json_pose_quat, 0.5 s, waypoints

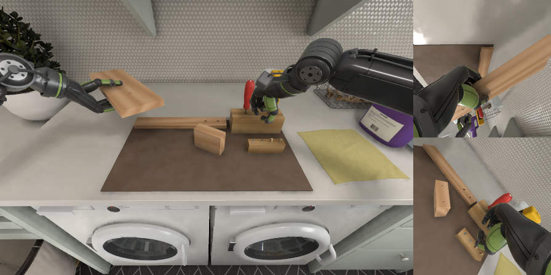R 542 -162 133, 1 -1 -100, 94 35 0, 8, tips 17 31 106, 18 63 108, 6 44 74, -10 40 67, -22 39 60. L 601 266 200, 70 -72 0, 0 0 100, 12, tips 14 -31 125, 24 -58 125, 4 -58 124, -12 -57 122, -27 -56 109. Base. Head 0 41. Camera 108 1 438, 75 0 -66, 0 -100 0
{"right": {"position": [0.542, -0.162, 0.133], "rotation": [0.007, 0.569, 0.822, -0.003], "gripper": 0.008, "thumb": [0.017, 0.031, 0.106], "index": [0.018, 0.063, 0.108], "middle": [0.006, 0.044, 0.074], "ring": [-0.010, 0.040, 0.067], "little": [-0.022, 0.039, 0.060]}, "left": {"position": [0.601, 0.266, 0.200], "rotation": [0.656, 0.654, 0.267, 0.265], "gripper": 0.012, "thumb": [0.014, -0.031, 0.125], "index": [0.024, -0.058, 0.125], "middle": [0.004, -0.058, 0.124], "ring": [-0.012, -0.057, 0.122], "little": [-0.027, -0.056, 0.109]}, "base": [0.000, 0.000, 0.000], "head": [-0.001, 0.719]}

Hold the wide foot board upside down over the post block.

{"right": {"position": [0.534, -0.156, 0.126], "rotation": [0.007, 0.576, 0.817, -0.004], "thumb": [0.017, 0.030, 0.106], "index": [0.018, 0.063, 0.107], "middle": [0.007, 0.044, 0.074], "little": [-0.021, 0.039, 0.059]}, "left": {"position": [0.602, 0.266, 0.201], "gripper": 0.000, "thumb": [0.014, -0.057, 0.115], "index": [0.020, -0.040, 0.117], "middle": [0.004, -0.053, 0.122], "ring": [-0.012, -0.052, 0.120], "little": [-0.026, -0.055, 0.109]}, "head": [-0.004, 0.719]}
